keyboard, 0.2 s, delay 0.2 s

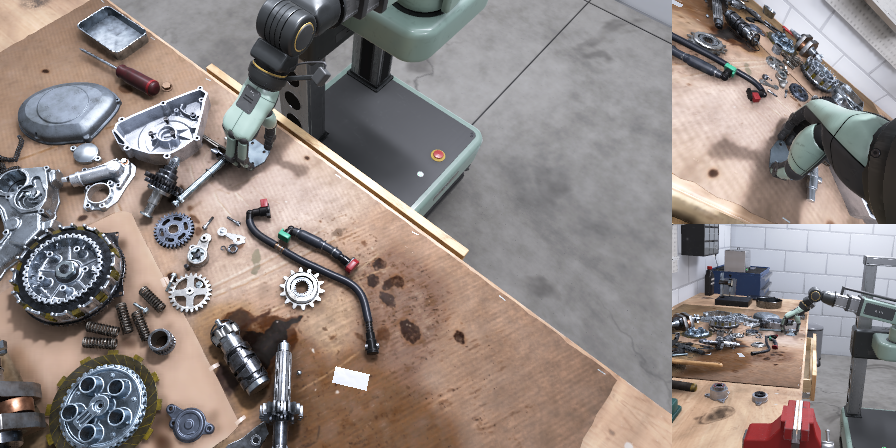R -125 717 526, 0 100 0, -66 0 -75, 38, tips 15 20 125, 24 73 125, 6 73 126, -10 41 66. Camera 1535, 2 88 47, 100 -3 0

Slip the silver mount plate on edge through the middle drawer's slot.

> x19 thumb 0 5 -2 index 0 -2 0 middle 0 -4 -1 ring 0 0 -1
